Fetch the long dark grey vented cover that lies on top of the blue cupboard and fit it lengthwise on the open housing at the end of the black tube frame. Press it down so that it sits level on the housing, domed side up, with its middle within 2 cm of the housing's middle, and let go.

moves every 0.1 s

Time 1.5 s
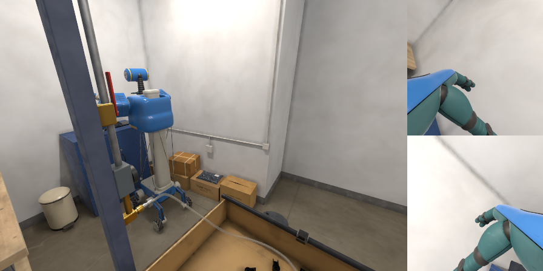C520 R290547787402501519519511598096t515488623i521606624m504606625e356624756 L205542712447503585585508552096t515512623i521394624m504394625e249611636

R501499499 L501498499
Rt500499499i500502499
Rt500492497i500509496m500505498
Rt499485492i500518489m500514492
Rt501480487i500521486m500516489 L502499500
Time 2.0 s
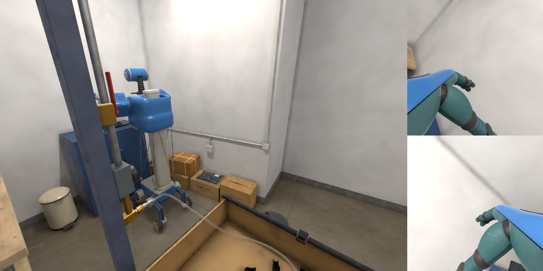C520 R290547787402501519519511598096t515481620i521613621m504611623e356624756 L205542712447503585585508552096t515512623i521394624m504394625e249611636

R502498500t502482486i500515488m500515488
Rt499490491i500510491m500509492
Rt499496495i500505495m500508493
hold
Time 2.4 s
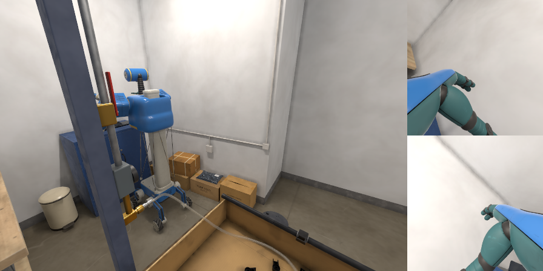C520 R290547787402501519519511598096t515464608i521629608m504627611e356624756 L205542712447503585585508552096t515512623i521394624m504394625e249611636

hold
R499501498501499499500
R495505495502496496500
R491509492504493493500
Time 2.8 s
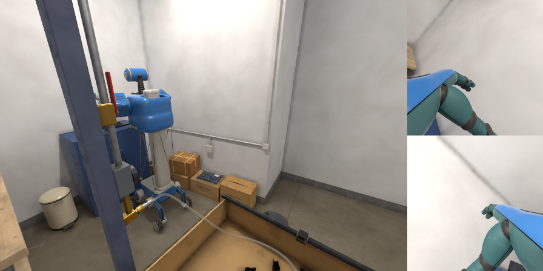C520 R289548786401503517517509598096t515464607i521630607m504630608e357624756 L205542712447503585585508552096t515512623i521394624m504394625e249611636

R487513489506490490500
R484516488507489488500
R483516488508488487500
R483516487508488487500
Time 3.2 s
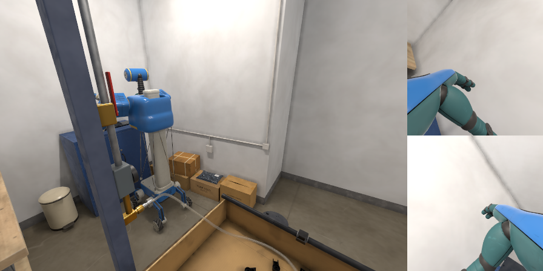C520 R282555781402518503503498600096t515464607i521630607m504630608e361624758 L205542712447503585585508552096t515512623i521394624m504394625e249611636

R483516487508488487500e508494513
R482516487507489487500e506492513
R482516486507488487500e503491512
R482516486507488487500
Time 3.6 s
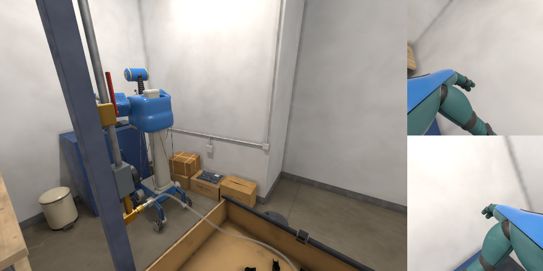C520 R274562776407536491486489598096t515464607i521630607m504630608e363621763 L205542712447503585585508552096t515512623i521394624m504394625e249611636

R482516486507488487500
R482515487508488487500
R482516486508488487500
R482515486507489488500
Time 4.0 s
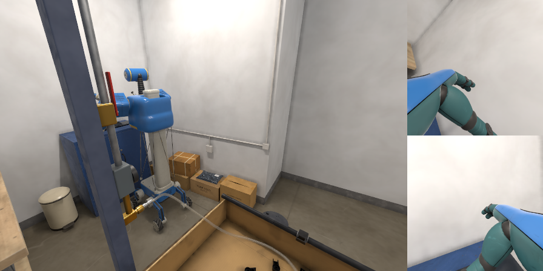C520 R267570770418554481467483593096t515464607i521630607m504630608e362617767 L205542712447503585585508552096t515512623i521394624m504394625e249611636

R482516486507489487500
R482516486507488487500
R481516486508488487500
R481516486508488487500
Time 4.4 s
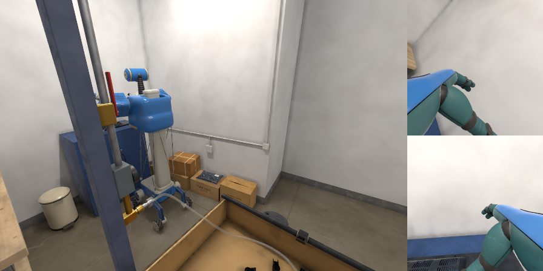C520 R259578764433570475449482584096t515464607i521630607m504630608e358612770 L205542712447503585585508552096t515512623i521394624m504394625e249611636

R481516485507488488500
R481516485507488488500
R481516485507489487500
R482515486507489488500
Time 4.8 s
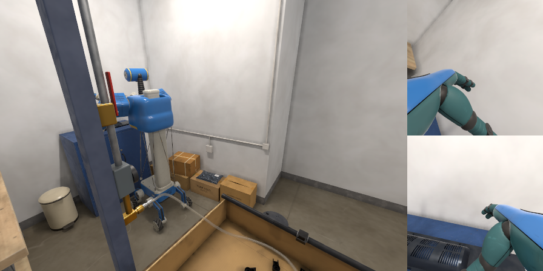C520 R252586759452583473433485573096t515464607i521630607m504630608e351606772 L205542712447503585585508552096t515512623i521394624m504394625e249611636

R484514487507490489500
R487512489506492491500
R490508491504494493500
R495504494502496496500
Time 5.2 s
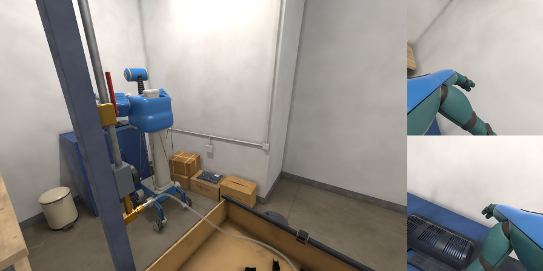C520 R246592754467591475423490563096t515464607i521630607m504630608e345601772 L205542712447503585585508552096t515512623i521394624m504394625e249611636

R499501498
hold
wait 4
R502498500
R502497500
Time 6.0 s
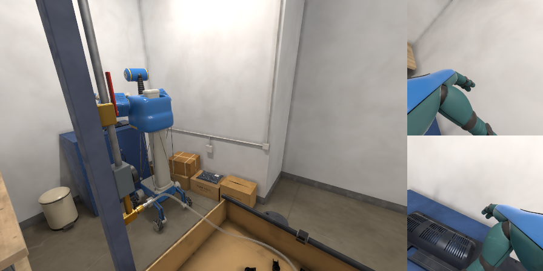C520 R245592754468592475422490562096t515464607i521630607m504630608e344601772 L205542712447503585585508552096t515512623i521394624m504394625e249611636

hold
hold
hold
R496505502501499497500
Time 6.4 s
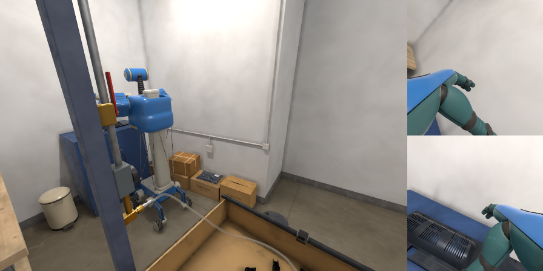C520 R245592754468591475422490562096t515464607i521630607m504630608e344601772 L205542712447503585585508552096t515512623i521394624m504394625e249611636

R490512506503499493500
R482521510504499488500
R476527514505498485500
R473531515506498484500
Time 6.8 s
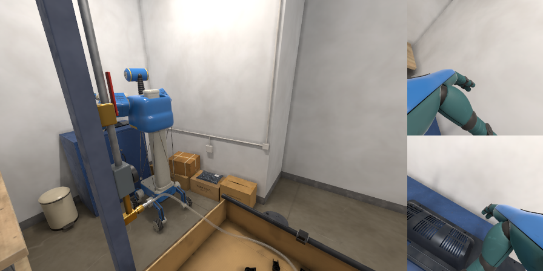C520 R239600758483596479420499560096t515464607i521630607m504630608e338596771 L205542712447503585585508552096t515512623i521394624m504394625e249611636

R473532515507498484500
R476532513507500485500
R480532511508501487500
R486531507509503489500
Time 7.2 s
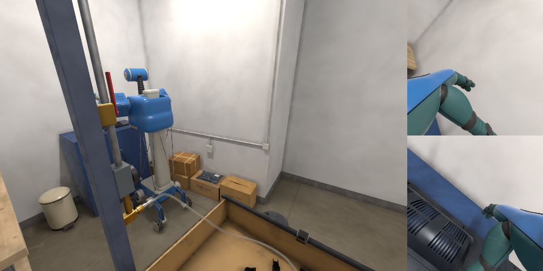C520 R230614764505599487421512560096t515464607i521630607m504630608e327588765 L205542712447503585585508552096t515512623i521394624m504394625e249611636

R492528504509505491500
R497522502508505494500
R499517501506504496500
R500508500
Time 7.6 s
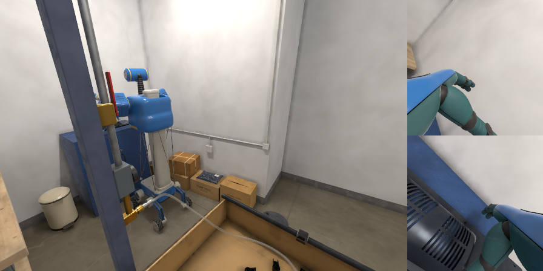C520 R227624766515599497426514566096t515464607i521630607m504630608e321586759 L205542712447503585585508552096t515512623i521394624m504394625e249611636

hold
hold
hold
R502503501
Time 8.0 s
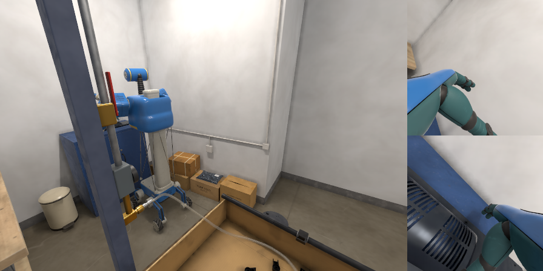C520 R227625766516599497427513567096t515464607i521630607m504630608e321586758 L205542712447503585585508552096t515512623i521394624m504394625e249611636

R502509501
R502514501
R502516501501501500500e501503499
R503516501
